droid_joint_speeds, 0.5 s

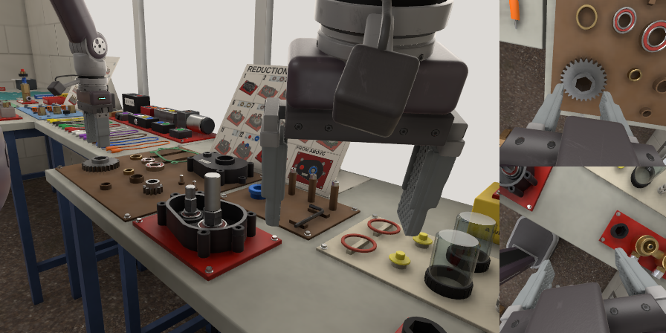R joints 55 13 22 108 27 42 -117, 309 -430 1057, 23 19 -95, 65 -76 0, 94. L joints 21 25 30 100 0 26 -20, 401 321 957, 0 0 -100, 1 -100 0, 56. Torso joints 777. Base. Camera 82 -561 1168, 66 69 -30, 73 -69 3

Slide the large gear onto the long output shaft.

[0.00, 0.00, 0.00, 0.00, 0.00, 0.00, 0.00, 0.00, -0.01, 0.17, 0.08, -0.09, 0.00, -0.18, 0.01, 0.40, 0.000, 0.000, 0.000, 0.000]
